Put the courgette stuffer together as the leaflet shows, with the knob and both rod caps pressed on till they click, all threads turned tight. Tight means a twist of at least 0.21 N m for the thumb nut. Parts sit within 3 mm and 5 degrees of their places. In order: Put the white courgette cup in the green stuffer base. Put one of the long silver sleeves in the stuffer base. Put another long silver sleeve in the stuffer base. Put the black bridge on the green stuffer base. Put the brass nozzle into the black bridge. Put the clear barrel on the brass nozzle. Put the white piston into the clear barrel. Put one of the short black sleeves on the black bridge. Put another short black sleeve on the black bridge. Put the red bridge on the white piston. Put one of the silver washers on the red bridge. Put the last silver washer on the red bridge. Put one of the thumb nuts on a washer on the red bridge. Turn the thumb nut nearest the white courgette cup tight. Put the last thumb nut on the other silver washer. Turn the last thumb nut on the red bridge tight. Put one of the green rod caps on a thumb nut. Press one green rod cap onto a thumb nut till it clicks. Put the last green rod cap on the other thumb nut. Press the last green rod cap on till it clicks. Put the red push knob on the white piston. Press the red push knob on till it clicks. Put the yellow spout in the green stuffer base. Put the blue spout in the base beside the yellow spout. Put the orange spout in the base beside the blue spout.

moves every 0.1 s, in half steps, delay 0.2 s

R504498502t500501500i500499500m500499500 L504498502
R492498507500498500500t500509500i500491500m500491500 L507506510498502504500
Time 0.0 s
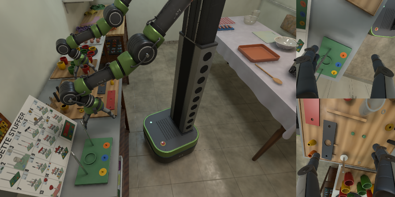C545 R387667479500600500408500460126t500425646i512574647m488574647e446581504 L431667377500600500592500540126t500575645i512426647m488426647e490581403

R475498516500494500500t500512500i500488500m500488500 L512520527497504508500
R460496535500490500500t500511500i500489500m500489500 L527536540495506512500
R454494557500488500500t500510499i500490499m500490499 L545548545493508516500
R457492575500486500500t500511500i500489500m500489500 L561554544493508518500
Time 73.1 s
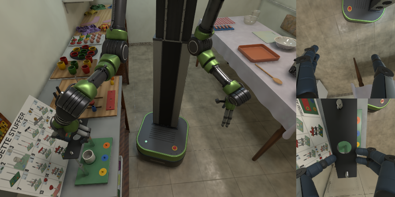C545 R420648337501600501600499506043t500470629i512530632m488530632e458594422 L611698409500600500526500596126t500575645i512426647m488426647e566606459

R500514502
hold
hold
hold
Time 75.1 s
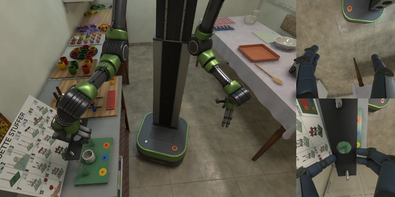C545 R420649338501600501600499506043t500470629i512530631m488530631e458594422 L611698409500600500526500596126t500575645i512426647m488426647e566606459

R502514500
R502512502
Rt500528483i500477489
R500502502
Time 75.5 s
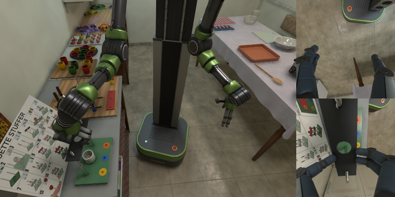C545 R420651337501600501600499506043t500470629i512530630m488530631e458593422 L611698409500600500526500596126t500575645i512426647m488426647e566606459

hold
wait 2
R500520502
R500542502
R500570500
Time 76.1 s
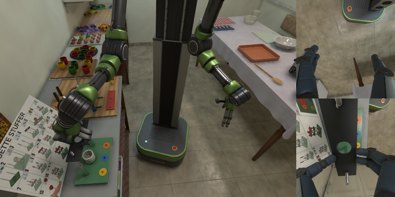C545 R420652337501600501600499506043t500470629i512530630m488530631e458593422 L611698409500600500526500596126t500575645i512426647m488426647e566606459

R500586500
R502586500498500500500
R502574500
R500554500
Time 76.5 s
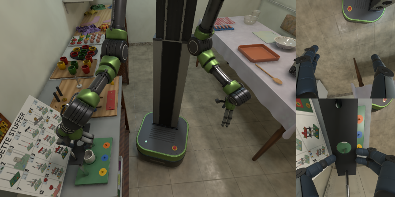C545 R420663337501600501600499506043t500470629i512530630m488530631e457592420 L611698409500600500526500596126t500575645i512426647m488426647e566606459

R500536500
R500520500
hold
hold
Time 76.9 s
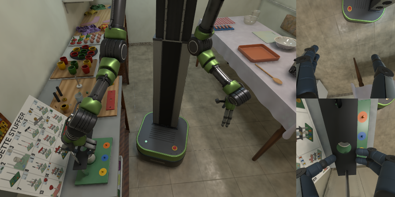C545 R420672337501600501600499506043t500470629i512530630m488530631e457591418 L611697409500600500526500596126t500575645i512426647m488426647e566606459

hold
hold
hold
R500502502t500516493i500488496m500487495
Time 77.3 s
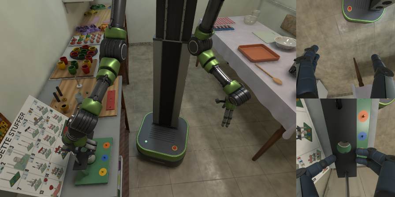C545 R421673337501600500600499506043t500470629i512530630m488530631e457591418 L611698409500600500526500596126t500575645i512426647m488426647e566606459

Rt500501500i500499500m500499500
Rt500498500i500501500m500501500
Rt500497501i500503502m500503501
Rt500495503i500505504m500505503
Rt500493506i500506506m500506506
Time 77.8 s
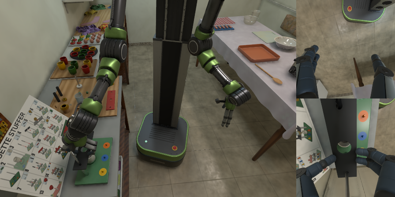C545 R421673337501600500600499506043t500470629i512530631m488530631e457591418 L611698409500600500526500596126t500575645i512426647m488426647e566606459

Rt500493506
Ri500501502m500501502
Rt500498503i500499500
Rt500501500i500499499m500499499
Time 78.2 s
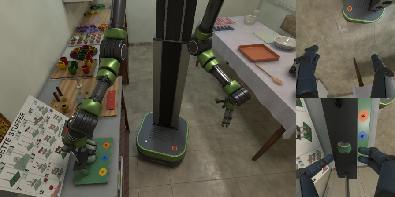C545 R420673337501600501600499506056t500463634i512537636m488536636e457591418 L611698409500600500526500596126t500575645i512426647m488426647e566606459

Rt500502499
Rt500502498
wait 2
R502478502
R502452502
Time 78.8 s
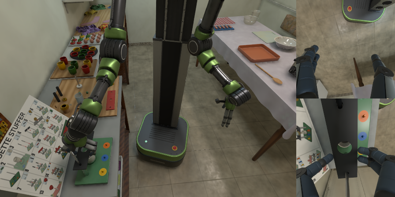C545 R420673337501600501600499506056t500463635i512536636m488536636e457591418 L611698409500600500526500596126t500575645i512426647m488426647e566606459

R502420502
R500394502
R500374502
R498362504
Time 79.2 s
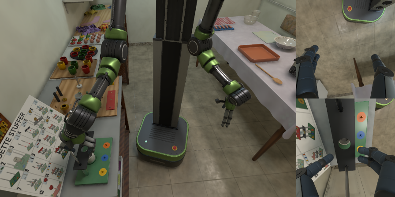C545 R421665337501600500600499506055t500463634i512536636m488536636e457592420 L611698409500600500526500596126t500575645i512426647m488426647e566606459

R493362514
R484372527
R464410558
R442454588
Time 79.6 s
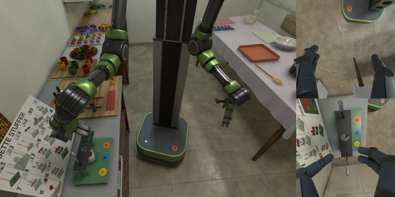C545 R420644338501600500600499506055t500463634i512536636m488536636e458594422 L611698409500600500526500596126t500575645i512426647m488426647e566606459

R425492611
R418512619500500502500
R418524621
R420530621
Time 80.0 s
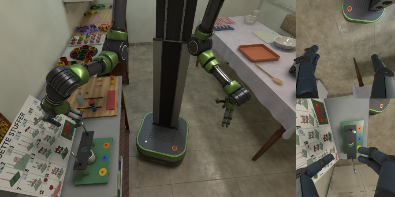C545 R411636351501600500600499506055t500463634i512536636m488536636e456598430 L611698409500600500526500596126t500575645i512426647m488426647e566606459

R420536619
R422538619500500502500
R420540619500500504500
R422542619
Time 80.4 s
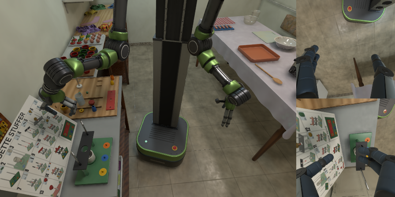C545 R397641370501600500600499506055t500463634i512536636m488536636e455603444 L611697409500600500526500596126t500575645i512426647m488426647e566606459

R422544617
R422546617
R422548615500500504500
R422550615
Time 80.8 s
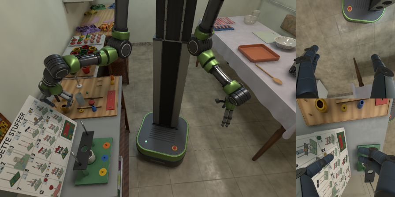C545 R384648389499600500600501506055t500463634i512536636m488536636e457606455 L611697409500600500526500596126t500575645i512426647m488426647e566606459

R425554613
R427558612
R429566610
R435576602500500504500
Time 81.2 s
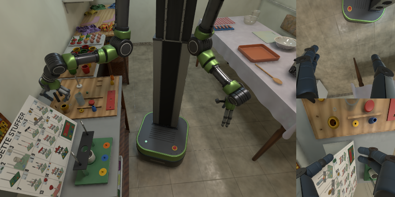C545 R371657408499600500600502506055t500463634i512536636m488536636e458607461 L611697409500600500526500596126t500575645i512426647m488426647e566606459

R451588577
R469596550
R486588525
R495570512
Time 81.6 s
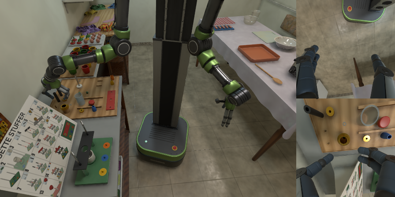C545 R361672423497600499600503506055t500463634i512536636m488536636e456607464 L611697409500600500526500596126t500575645i512426647m488426647e566606459

R500542504
hold
hold
hold
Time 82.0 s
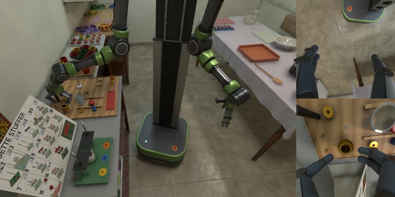C545 R360681425497600499600503506055t500463634i512536636m488536636e455607464 L611697409500600500526500596126t500575645i512426647m488426647e566606459

hold
R502512502t500503500i500498500m500498500
R502528502t500511497i500492498m500492498
R502542502t500504499i500498500m500498500
R502546502t500511496i500492498m500492498
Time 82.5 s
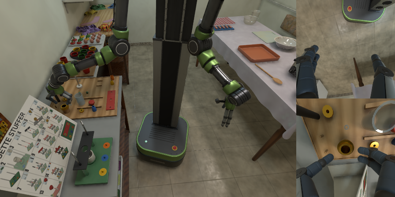C545 R360682425497600499600503506053t500464634i512535636m488535636e455607464 L611697409500600500526500596126t500575645i512426647m488426647e566606459

R502540502t500497497i500501496m500501496
R502532502t500502498i500498498m500498498
R502524502t500494498i500503497m500503497
R502518502t500496499
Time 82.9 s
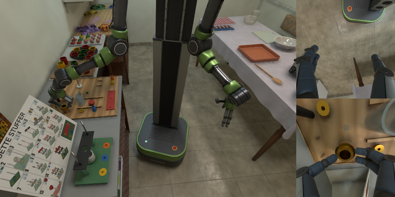C545 R360689425497600500600503506041t500471631i512529632m488529632e453606463 L611697409500600500526500596126t500575645i512426647m488426647e566606459

R502512502
hold
hold
hold
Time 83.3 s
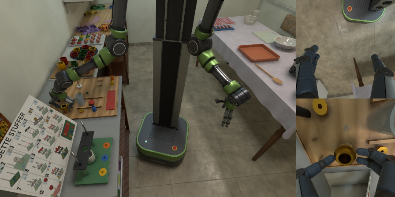C545 R360692425497600499600503506047t500467629i512531631m488531631e452606462 L611697409500600500526500596126t500575645i512426647m488426647e566606459

hold
Ri500495500m500495500
hold
Ri500495500m500495500
Ri500495500m500498500
Rt500505499i500498499m500498499
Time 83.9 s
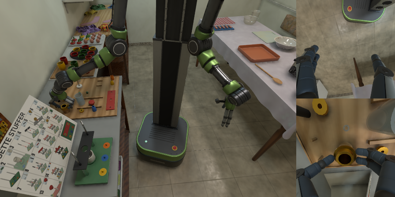C545 R360692425497600499600503506045t500466629i512529631m488529630e452606462 L611697409500600500526500596126t500575645i512426647m488426647e566606459

hold
Rt500506499i500498499m500497499
Rt500504499
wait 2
R502498500
hold
R500498500
Rt500503500i500497500m500497500
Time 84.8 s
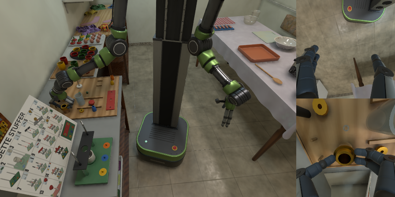C545 R360692425497600499600504506040t500470628i512527630m488527630e452606462 L611697409500600500526500596126t500575645i512426647m488426647e566606459

R500498502
hold
R502498502t500504499i500496499m500496499
Rt500505499
hold
Rt500506498i500495498m500495498
hold
Rt500507498i500494498m500494498
hold
Rt500508497i500493497m500493497
R500494500
R500476500t500509496i500492497m500492497
R502454500
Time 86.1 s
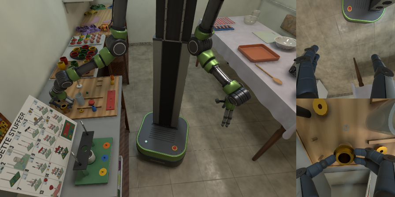C545 R360692425497600499600503506038t500471629i512526631m488526631e452606462 L611697409500600500526500596126t500575645i512426647m488426647e566606459

R504424498t500510496i500491496m500491496
R508400493500496500500
R526392470500488500500t500511495i500490496m500490496
R546396443500482500500t500510496i500491497m500491497
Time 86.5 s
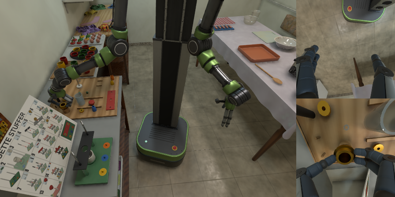C545 R360686424497600499600503506038t500471628i512526631m488526631e454606463 L611697409500600500526500596126t500575645i512426647m488426647e566606459

R561410422500478500500t500507498i500493499m500493499
R568422412500476500500t500497505i500501503m500501503
R552446433500482500500t500499506i500499504m500499504
Rt500499505i500498503m500498503
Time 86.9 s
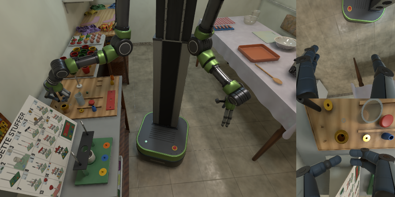C545 R366669417496600499599504514015t500483624i512515627m488515627e459607464 L611697409500600500526500596126t500575645i512426647m488426647e566606459

R513488487t500503502
Rt500505500i500495500m500495500
Rt500505500i500495500m500495500
Rt500505500i500495500m500495500
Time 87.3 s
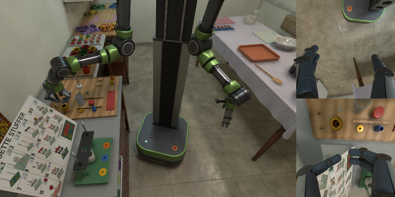C545 R372663408496600499597504522014t500482629i512514631m488514631e461607464 L611698409500600500526500596126t500575645i512426647m488426647e566606459

Rt500505500i500495500m500495500
Rt500505500i500495500m500495500
Rt500502502i500498502m500498502
Rt500489510i500512511m500512511
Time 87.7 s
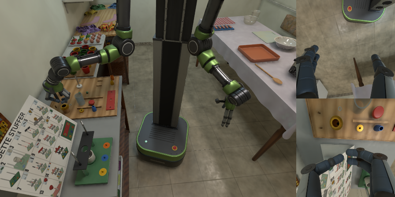C545 R372663408496600499597504522003t500488629i512508631m488508631e461607464 L611697409500600500526500596126t500575645i512426647m488426647e566606459

Rt500463519i500538519m500538519
Rt500444515i500551516m500552516
Rt500449506i500547507m500548507
Ri500532498m500532498
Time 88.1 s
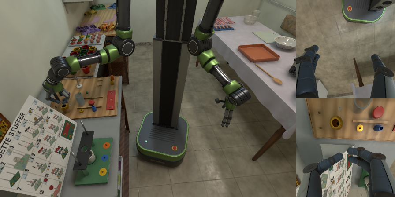C545 R372663408496600499597504522023t500479640i512519642m488519642e461607464 L611697409500600500526500596126t500575645i512426647m488426647e566606459

Ri500519496m500518496
Rt500493498i500512497m500511497
hold
R497502508500502500500t500506499i500494499m500494499
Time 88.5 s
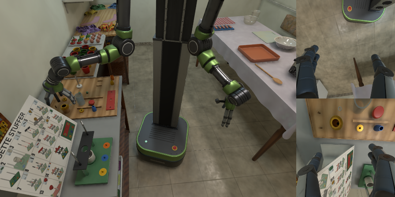C545 R372663408496600499597504522121t500429647i512567649m488568649e461607464 L611697409500600500526500596126t500575645i512426647m488426647e566606459

R491506515500508500500t500511500i500488500m500489500
R480514529500514498500t500511499i500490499m500489499
R469522542500522496500t500511499i500490499m500490499
R460530556500528496500t500511500i500490500m500490500
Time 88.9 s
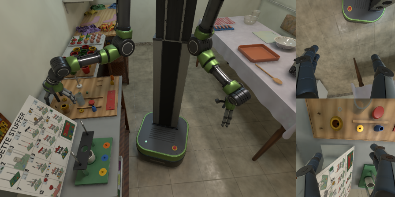C545 R372663409497600499598504521117t500432646i512566648m488566647e460607464 L611697409500600500526500596126t500575645i512426647m488426647e566606459

R452538563500534494500t500512500i500489500m500488500
R452544565500536494500t500513500i500488500m500488500
R456546559500534496500t500512500i500489500m500489500
R469546544500526496500t500510500i500489500m500489500
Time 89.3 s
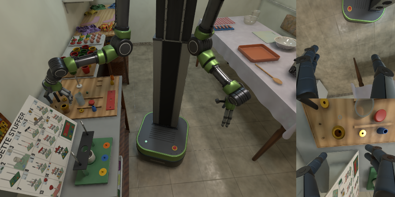C545 R366668417499600499600501507091t500446645i512554647m488554647e457607463 L611697409500600500526500596126t500575645i512426647m488426647e566606459

R482542527500518498500t500510500
R493534514t500502500i500498500m500498500
Rt500508499i500494499m500494499
Rt500499500i500498500m500499500
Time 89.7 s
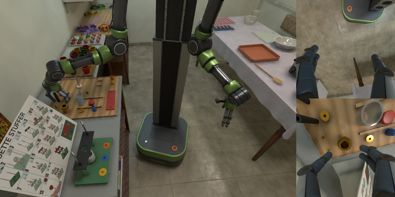C545 R360676424502600499600498491065t500459645i512541647m488541647e452606462 L611697409500600500526500596126t500575645i512426647m488426647e566606459

Ri500499500
hold
hold
R502514502
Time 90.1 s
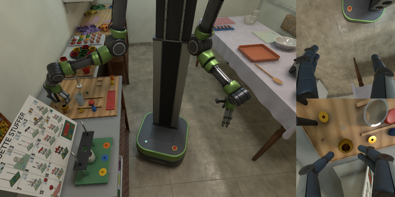C545 R359678425502600499599498489060t500461645i512538647m488538647e451606462 L611697409500600500526500596126t500575645i512426647m488426647e566606459

R502530502
R502544502502500500500
R502550502
R502548502
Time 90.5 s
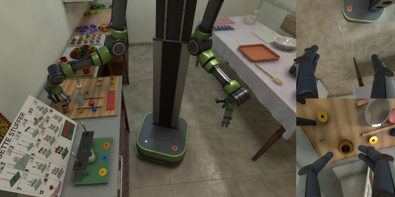C545 R359681425502600500599498489061t500460645i512539647m488539647e451606462 L611697409500600500526500596126t500575645i512426647m488426647e566606459

R502538500
R502524502
hold
hold
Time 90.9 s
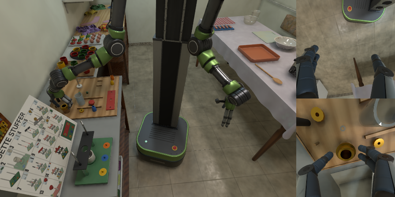C545 R359689425502600500599498489061t500460645i512539647m488539647e449605460 L611697409500600500526500596126t500575645i512426647m488426647e566606459

hold
hold
Rt500505500i500495500m500495500
hold
Rt500505500i500495500m500495500
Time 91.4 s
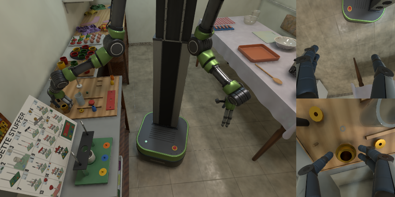C545 R359690425502600500599498489061t500460645i512539647m488539647e448605460 L611697409500600500526500596126t500575645i512426647m488426647e566606459

Rt500505500i500495500m500495500
Rt500505500i500495500m500495500
Rt500505500i500495500m500495500
Rt500501500i500495500m500499500
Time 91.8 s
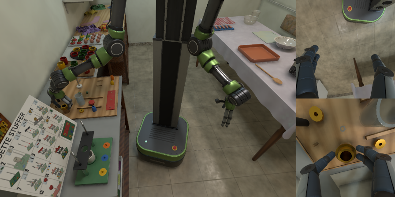C545 R359690425502600500599498489049t500466646i512533647m488533647e448605460 L611697409500600500526500596126t500575645i512426647m488426647e566606459

Rt500501500i500499500m500499500
Rt500508498i500494499m500493499
Rt500516496i500489497m500488497
Rt500521494i500485496m500484496
Ri500485496m500484496
Rt500520494i500485496m500483496
hold
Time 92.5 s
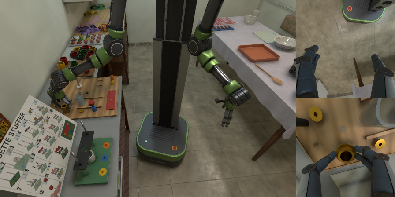C545 R359690425502600500599498489043t500469645i512529646m488530647e448605460 L611697409500600500526500596126t500575645i512426647m488426647e566606459

hold
R502476500
R502452500
R502418500500496500500
R504392498500494500500
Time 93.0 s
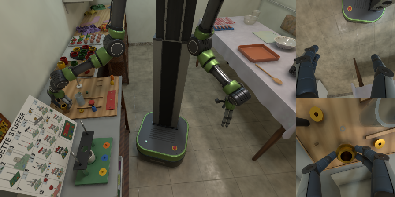C545 R359688425502600500599498489043t500470645i512529646m488530647e449605460 L611697409500600500526500596126t500575645i512426647m488426647e566606459

R511374489500486500500
R522366475500480500500
R535370456500476500500
R548378439500474500500
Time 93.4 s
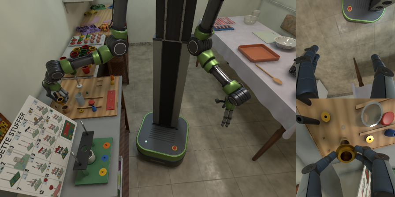C545 R360672424502600501600499493043t500470645i512529646m488530647e452606462 L611697409500600500526500596126t500575645i512426647m488426647e566606459

R559392424500472498500
R566402412500472498500
R572414404500472498500
R577424399500472500500
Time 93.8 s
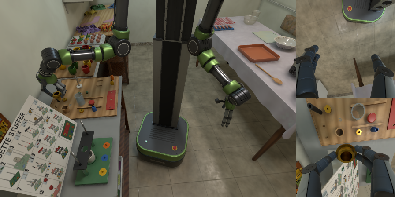C545 R368652414501600501600499508043t500470645i512529646m488530647e456607462 L611697409500600500526500596126t500575645i512426647m488426647e566606459

R579436395500472500500
R581444393498472498500
R583450391498474498500
R585456389498474498500
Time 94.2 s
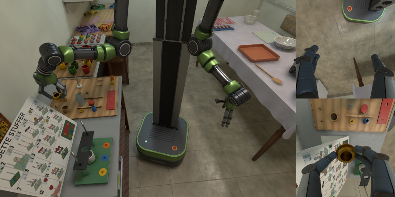C545 R380641397501600502597499524043t500470645i512529646m488530647e456606459 L611697409500600500526500596126t500575645i512426647m488426647e566606459

R588464385500474500500
R588472385500472500500
R588482383500472500500
R588490385500472498500
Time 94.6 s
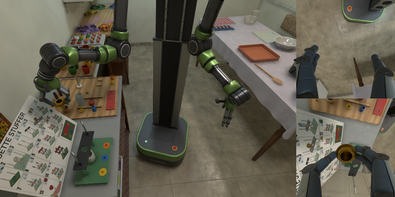C545 R395633376501600502592498540043t500470645i512529646m488530647e456605450 L611697409500600500526500596126t500575645i512426647m488426647e566606459

R588504385498472498500
R585518387498472498500
R581542393498472500500
R574566405500474500500
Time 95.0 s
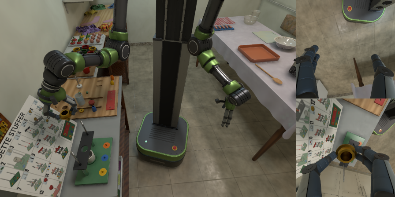C545 R407633359501600502585498552043t500470645i512529646m488530647e456603443 L611698409500600500526500596126t500575645i512426647m488426647e566606459

R557586429498474500500
R539598452498478498500
R520588477498482498500
R508570493
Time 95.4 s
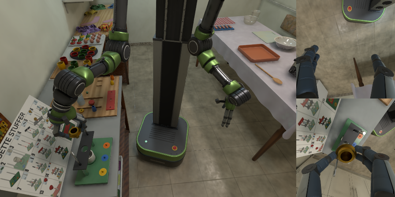C545 R418644344501600503577498564043t500470645i512529646m488530647e458600435 L611698409500600500526500596126t500575645i512426647m488426647e566606459

R502544500
hold
hold
hold
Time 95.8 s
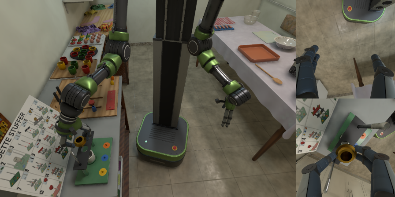C545 R420655342501600503572497569043t500470645i512529646m488530647e458600435 L611697409500600500526500596126t500575645i512426647m488426647e566606459

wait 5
R500496504
hold
hold
R500498502
hold
hold
